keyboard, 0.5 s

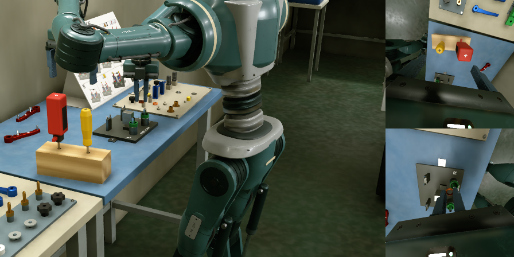R -143 636 1749, 0 100 0, 100 0 -2, 17. L -292 459 1409, 0 100 0, -93 0 37, 110. Base. Camera 734, 2 39 92, 100 -4 0

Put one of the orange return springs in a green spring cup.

R> a16 f2 s72 e18 x16
